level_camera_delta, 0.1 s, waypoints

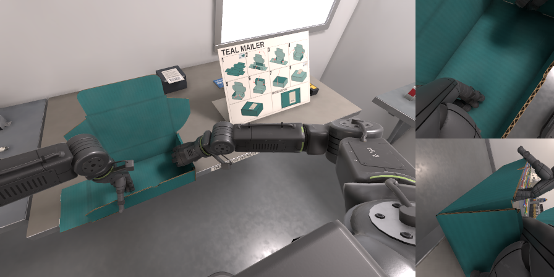R -78 545 381, -22 83 51, -90 3 -43, 14, tips 12 27 103, 18 54 104, 3 53 104, -11 53 102, -24 55 92. L -234 531 239, 14 85 -51, 14 -53 -84, 81, tips 13 14 102, 18 -89 104, 4 -88 105, -10 -90 102, -23 -87 86. Base. Camera 570, 0 75 66, 100 0 0

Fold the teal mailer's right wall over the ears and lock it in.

R500504503501499504486t505533484i499485495m500493497r500499500l500498500 L499512497496500499500t500495502i500500500m498485497r500500500l500499499 B500500500
